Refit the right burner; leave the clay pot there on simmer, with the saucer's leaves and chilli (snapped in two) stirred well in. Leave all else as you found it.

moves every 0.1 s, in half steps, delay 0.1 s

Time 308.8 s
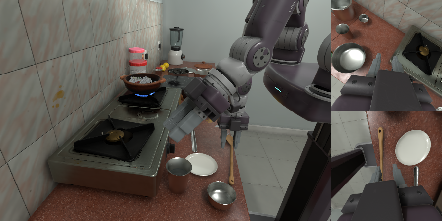C527 R560611398500600492401501511034e580489420 L504561342432571482474500597034e575459361

hold
hold
hold
hold
hold
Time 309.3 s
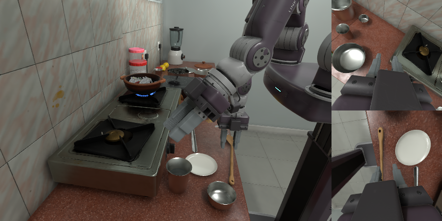C527 R560611398500600492401501511034e580489420 L504561342432571482474500597034e575459361

hold
hold
hold
hold
hold
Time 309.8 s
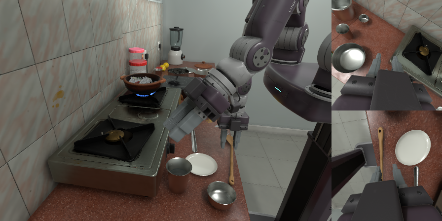C527 R560611398500600492401501511034e580489420 L504561342432571482474500597034e575459361

hold
hold
hold
hold
hold
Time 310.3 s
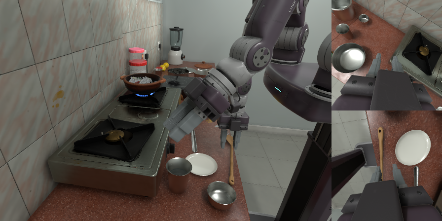C527 R560611398500600492401501511034e580489420 L504561342432571482474500597034e575459361

hold
hold
hold
hold
hold
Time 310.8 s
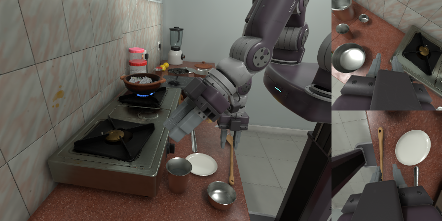C527 R560611398500600492401501511034e580489420 L504561342432571482474500597034e575459361

hold
hold
hold
hold
hold
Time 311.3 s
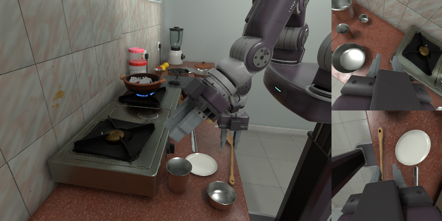C527 R560611398500600492401501511034e580489420 L504561342432571482474500597034e575459361

hold
hold
hold
hold
hold
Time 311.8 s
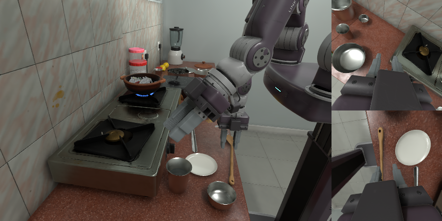C527 R560611398500600492401501511034e580489420 L504561342432571482474500597034e575459361

hold
hold
hold
hold
hold
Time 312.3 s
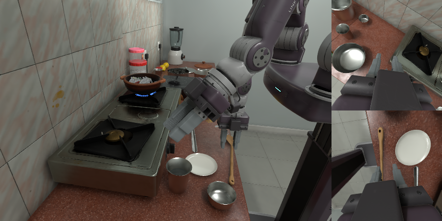C527 R560611398500600492401501511034e580489420 L504561342432571482474500597034e575459361

hold
hold
hold
hold
hold
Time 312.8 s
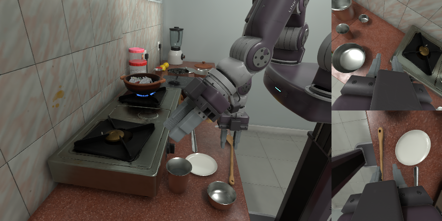C527 R560611398500600492401501511034e580489420 L504561342432571482474500597034e575459361

hold
hold
hold
hold
hold
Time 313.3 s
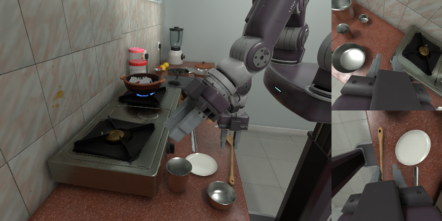C527 R560611398500600492401501511034e580489420 L504561342432571482474500597034e575459361

hold
hold
hold
hold
hold
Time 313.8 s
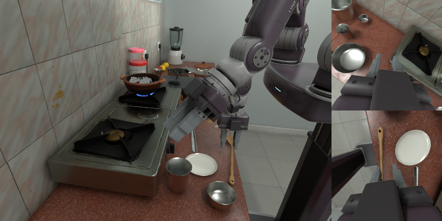C527 R560611398500600492401501511034e580489420 L504561342432571482474500597034e575459361

hold
hold
hold
hold
hold
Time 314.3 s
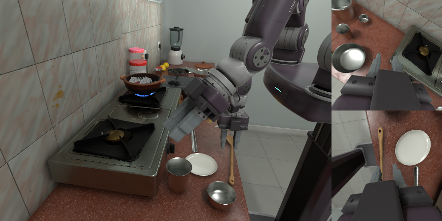C527 R560611398500600492401501511034e580489420 L504561342432571482474500597034e575459361

hold
hold
hold
hold
hold
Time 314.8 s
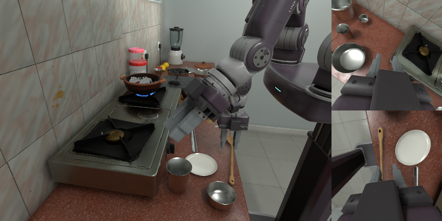C527 R560611398500600492401501511034e580489420 L504561342432571482474500597034e575459361

hold
hold
hold
hold
hold
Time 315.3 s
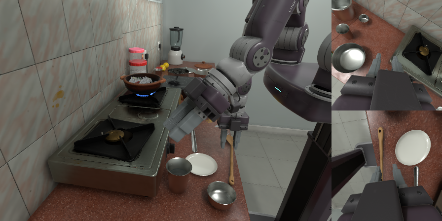C527 R560611398500600492401501511034e580489420 L504561342432571482474500597034e575459361

hold
hold
hold
hold
hold
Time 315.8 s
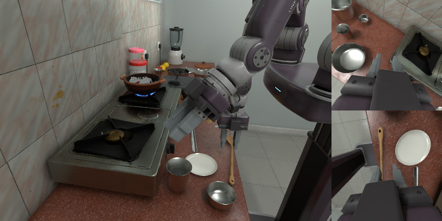C527 R560611398500600492401501511034e580489420 L504561342432571482474500597034e575459361

hold
hold
hold
hold
hold
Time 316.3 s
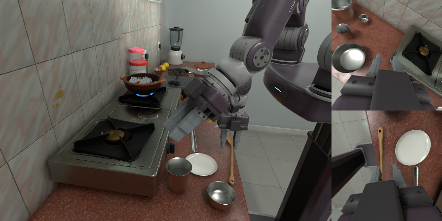C527 R560611398500600492401501511034e580489420 L504561342432571482474500597034e575459361

hold
hold
hold
hold
hold
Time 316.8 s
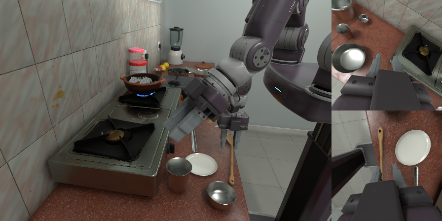C527 R560611398500600492401501511034e580489420 L504561342432571482474500597034e575459361

hold
R514520500504510501503
R525542497510522501500
R527554498512526502495
R525554497510524501500
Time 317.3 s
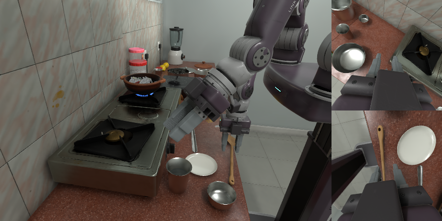C527 R562616398500600496402501518037e580492416 L504561342432571482474500597034e575459361

R516548500506516501500
R508540501
R504530503
R502522502
R502512502
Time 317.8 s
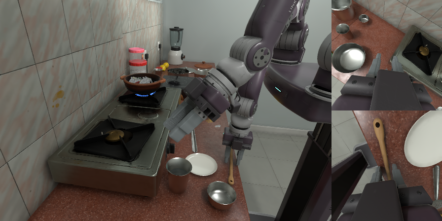C527 R566628397499600501405499530032e580503411 L504561342432571482474500597034e575459361

R502502500498500500468
hold
R500500500
hold
hold
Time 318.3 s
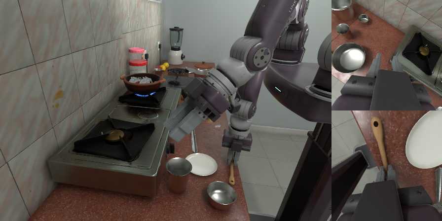C527 R566630397500600500405500530011e579505411 L504561342432571482474500597034e575459361

hold
hold
hold
hold
hold
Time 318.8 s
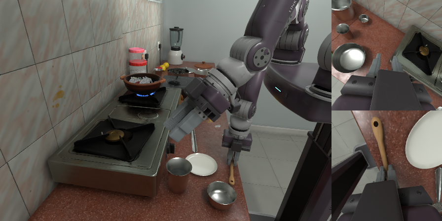C527 R566630397500600500405500530011e579505411 L504561342432571482474500597034e575459361

hold
hold
hold
hold
hold
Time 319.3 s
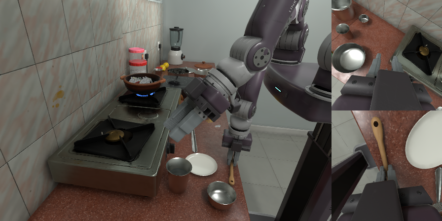C527 R566630397500600500405500530011e579505411 L504561342432571482474500597034e575459361

hold
hold
hold
hold
hold
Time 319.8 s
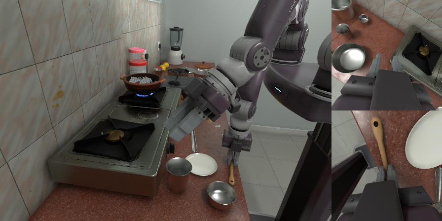C527 R566630397500600500405500530011e579505411 L504561342432571482474500597034e575459361

hold
hold
hold
hold
hold
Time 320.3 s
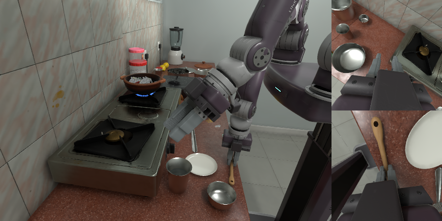C527 R566630397500600500405500530011e579505411 L504561342432571482474500597034e575459361

hold
hold
hold
R494486503500492500500
R485472504500486500500
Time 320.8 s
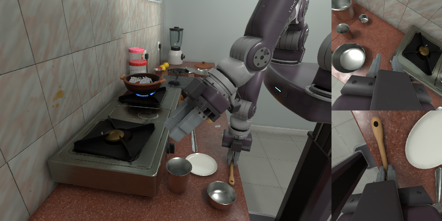C527 R566630397500600500405500530011e579505411 L504561342432571482474500597034e575459361

R481462505500482500500
R479458507500480500500
R477456507500482500500
R479460507502484500500
R489476505502490500500
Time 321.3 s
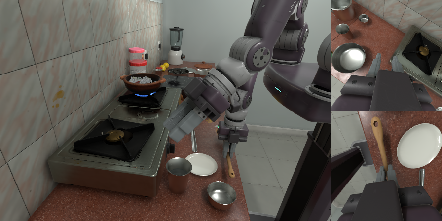C527 R560621398500600500401500514011e578497415 L504561342432571482474500597034e575459361

hold
R502498500
hold
hold
hold
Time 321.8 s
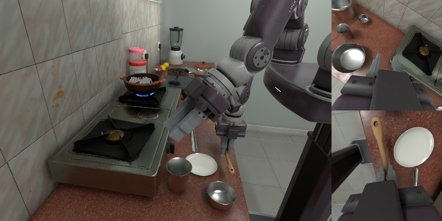C527 R558618398500600500400500510011e578495415 L504561342432571482474500597034e575459361

hold
hold
hold
hold
hold
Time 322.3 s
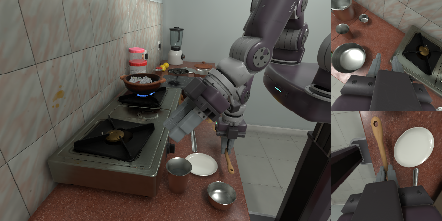C527 R558618398500600500400500510011e578495415 L504561342432571482474500597034e575459361

hold
hold
hold
hold
hold
